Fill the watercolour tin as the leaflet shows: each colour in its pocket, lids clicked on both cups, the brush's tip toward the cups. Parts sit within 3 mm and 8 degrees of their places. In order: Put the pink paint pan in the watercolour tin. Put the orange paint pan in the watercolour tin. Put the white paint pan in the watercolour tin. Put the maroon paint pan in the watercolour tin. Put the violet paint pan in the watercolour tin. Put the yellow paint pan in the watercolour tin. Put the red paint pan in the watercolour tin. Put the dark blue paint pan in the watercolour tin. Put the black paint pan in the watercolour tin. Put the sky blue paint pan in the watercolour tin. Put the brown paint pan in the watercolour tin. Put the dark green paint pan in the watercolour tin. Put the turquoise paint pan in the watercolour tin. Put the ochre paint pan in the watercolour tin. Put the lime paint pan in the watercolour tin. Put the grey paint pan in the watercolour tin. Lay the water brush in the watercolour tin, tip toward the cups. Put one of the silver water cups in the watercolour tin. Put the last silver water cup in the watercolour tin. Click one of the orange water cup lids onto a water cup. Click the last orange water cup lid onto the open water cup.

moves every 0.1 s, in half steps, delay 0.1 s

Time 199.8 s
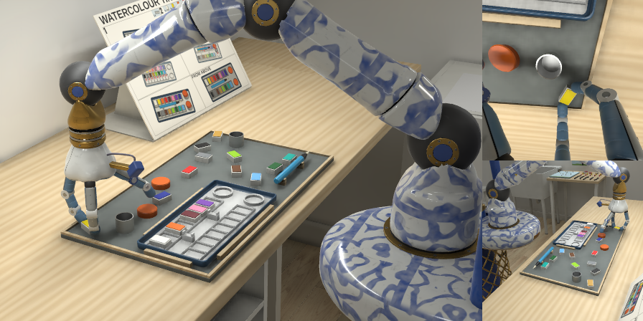C525 R435674555500600500420500440092t500388626i521512647m478513647e510578550

R530448493500490500500
R559458485500480500500
R591474476500468500500
R612492472500462498500
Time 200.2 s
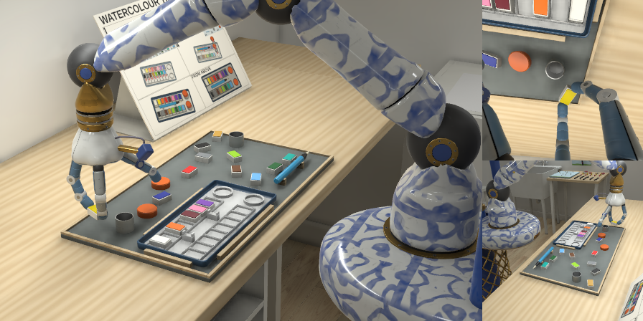C525 R441665553499600500425500434092t500388626i521512647m478513647e516570550

R612506474500462498500
R599514476498466498500
R572520481498474498500
R547524487499484496500
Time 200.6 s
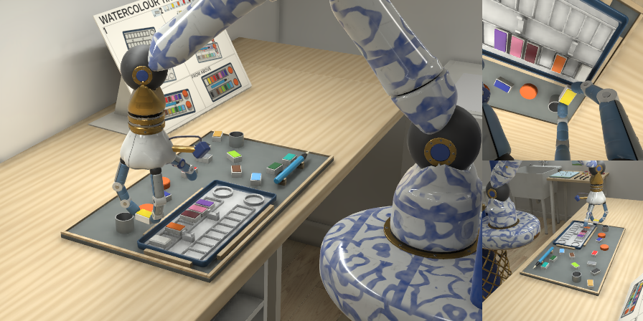C525 R463665548499600500444499417092t500388626i521512647m478513647e531556548

R523518494500492498500
R509508497500496498500
hold
hold
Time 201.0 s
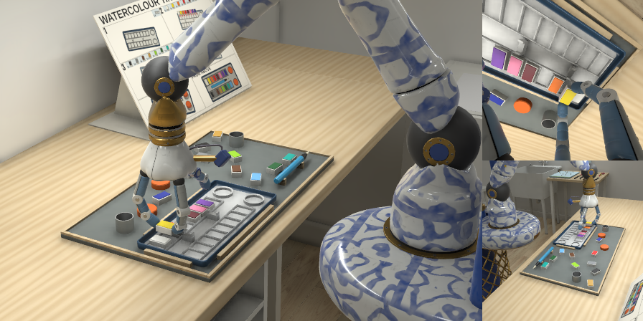C525 R469669546500600500451500413092t500388626i521512647m478513647e533555548

hold
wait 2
R502502500500502500500
R502504500
R502508500500502500500
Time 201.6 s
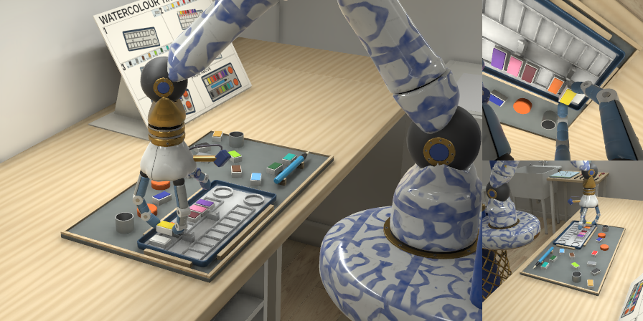C525 R469669546500600500450500413092t500388626i521512647m478513647e533555548

R502510500
R500512500
R500510500
R500506500
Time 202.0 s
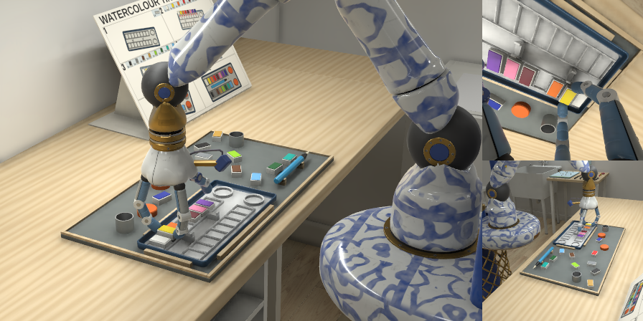C525 R469671546500600500450500413092t500388626i521512647m478513647e532556548

hold
hold
hold
Ri510506500m497502500
Rm496502500
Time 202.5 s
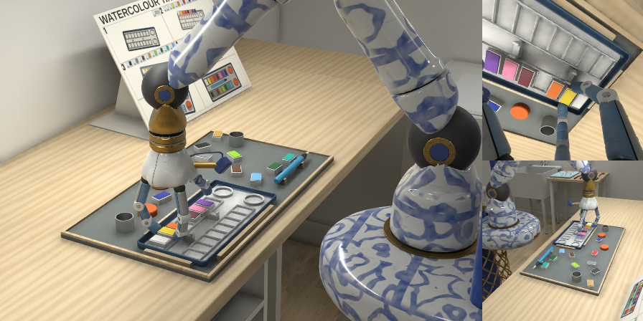C525 R469672546500600500450500413092t500388626i521512647m478513647e532556548

Ri509505499m494503500
Rm498501500
Ri501500500m501500500
Ri499499500m502499500
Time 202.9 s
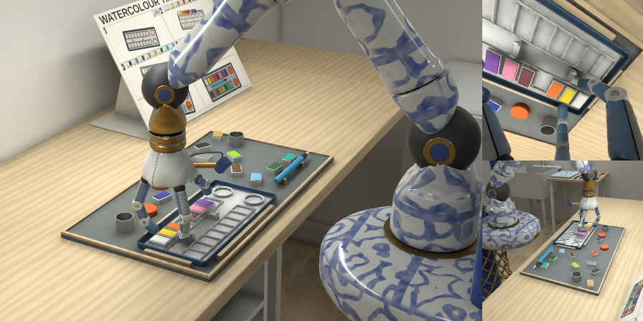C525 R469672546500600500450500413103t500388626i531518647m474515647e532556548

Ri498499500
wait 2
R500476500
R501456504500504500500
R504456523500518500500
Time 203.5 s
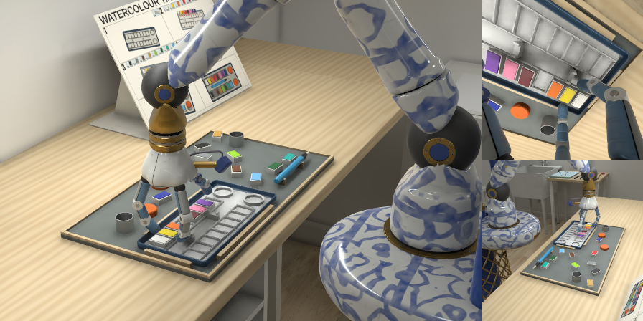C525 R469670546500600500450500413101t500388626i530517647m475514647e532555548

R506472548500534500500
R508488574500554500500
R511496593500568500500
R514498602500576500500
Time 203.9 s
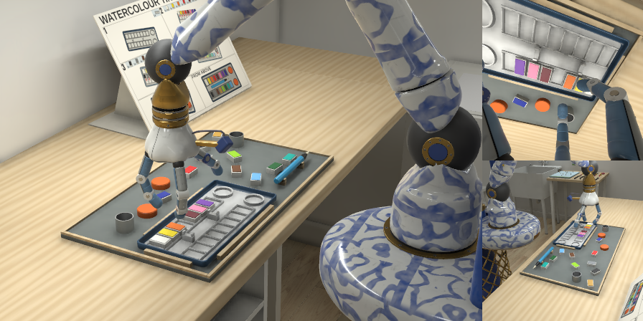C525 R471664558500600500427500432101t500388626i530517647m475514647e537553551

R513498606500576500500
R513500606500576500500
R511500603500576500500
R511500603502576500500
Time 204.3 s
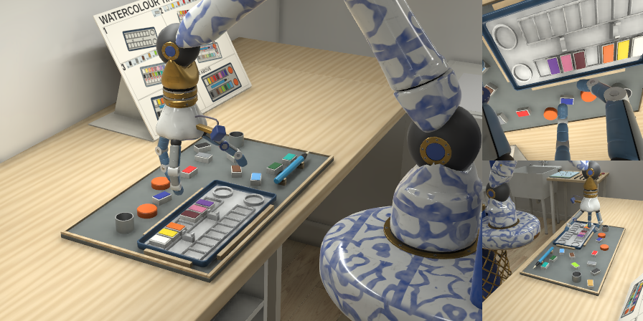C525 R473664577500600499403500474101t500388626i529517647m475514647e536555555

R512500601502576500500
R511504593502568500500
R509508579502558500500
R507512558502542500500
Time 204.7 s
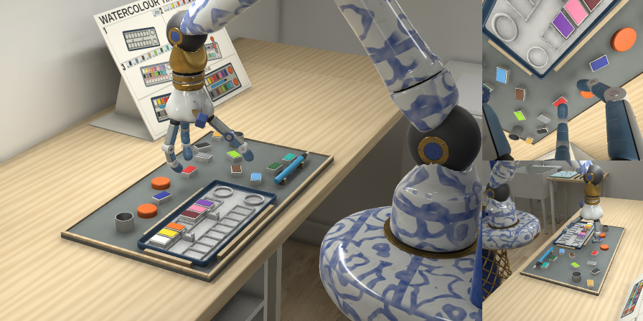C525 R475664598500600499404501527101t500388626i529517647m475514647e534558561

R504512537502526500500
R503510519500514500500
hold
hold
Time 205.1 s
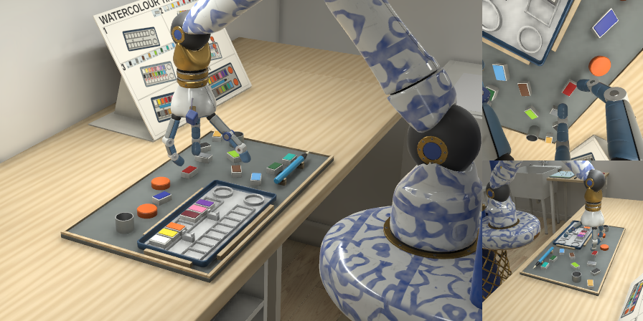C525 R476666607501600500412501548101t500388626i529517647m475514647e531561564

hold
R498510502e493504495
R498522502
R498530502
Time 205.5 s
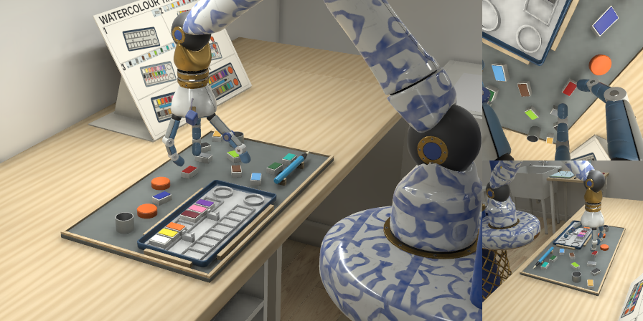C525 R476667607500600500413501549101t500388626i529517647m475514647e531562564

R500530502502502500500
R500524500
R498516500
hold
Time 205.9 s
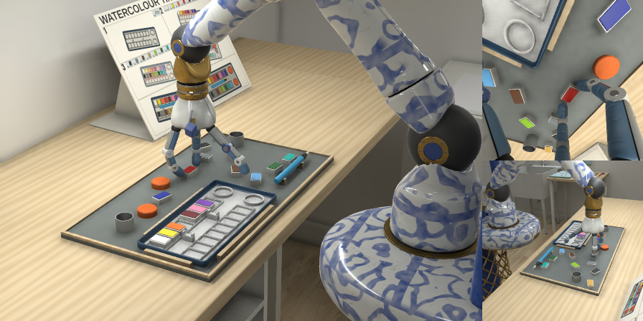C525 R476673607501600500413500549101t500388626i529517647m475514647e528564565

hold
hold
hold
Ri492495500m504498500
hold
